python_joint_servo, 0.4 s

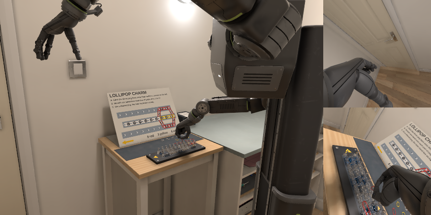R joints -51 4 25 128 20 -45 3, 211 -357 60, -1 0 -100, 94 -33 -1, 0, tips 14 36 92, 16 43 92, 5 38 53, -9 36 47, -18 35 43. L joints 123 28 -112 98 83 -67 72, 568 72 461, 0 0 -100, -100 0 0, 81, tips 13 10 103, 18 -89 104, 3 -89 105, -11 -90 102, -24 -88 86. Torso joints 859. Base. Camera 238 682 466, 7 -97 -23, -100 -8 1
right.servo_j([-0.895, 0.062, 0.445, 2.241, 0.358, -0.779, 0.047])
right.gripper.move(0.000)
right.move_thumb(0.014, 0.036, 0.092)
right.move_index(0.016, 0.043, 0.092)
right.move_middle(0.005, 0.038, 0.053)
right.move_ring(-0.009, 0.036, 0.047)
right.move_little(-0.018, 0.035, 0.043)
left.servo_j([2.153, 0.484, -1.957, 1.712, 1.449, -1.170, 1.263])
left.gripper.move(0.081)
left.move_thumb(0.013, 0.010, 0.103)
left.move_index(0.018, -0.089, 0.104)
left.move_middle(0.003, -0.089, 0.105)
left.move_ring(-0.011, -0.090, 0.102)
left.move_little(-0.024, -0.088, 0.086)
torso.move(0.859)
base.move(0.000, 0.000, 0.000)

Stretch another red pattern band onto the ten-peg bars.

right.servo_j([-0.902, 0.029, 0.432, 2.210, 0.332, -0.729, 0.038])
right.move_thumb(0.016, 0.044, 0.087)
right.move_index(0.018, 0.036, 0.088)
right.move_little(-0.018, 0.034, 0.043)
left.servo_j([2.154, 0.485, -1.957, 1.713, 1.449, -1.170, 1.263])
